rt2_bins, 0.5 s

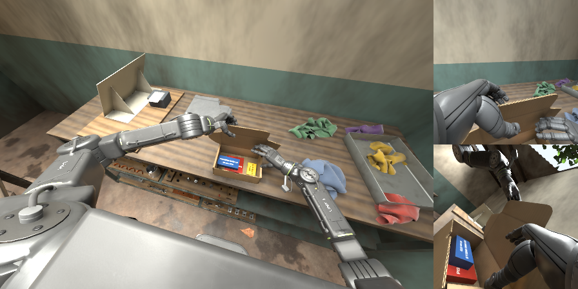R 512 -78 919, 35 62 -70, 33 62 71, 81, tips 15 -6 104, 18 88 105, 4 89 105, -10 90 103, -24 88 85. L 521 51 1071, 16 -68 -71, -99 -7 -16, 44, tips 13 -11 104, 18 -68 105, 3 -68 105, -11 -68 102, -23 -70 92. Base. Head 15 53. Camera 121 18 1488, 59 15 -79, 25 -97 0

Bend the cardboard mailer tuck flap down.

0 128 129 128 128 128 129 0 126 125 127 128 128 128 128 128 128 128 128 128 128 128 128 129 128 128 129 128 128 116 128 128 128 128 128 128 128 128 128 128 128 128 128 128 128 128 128 128 128 128
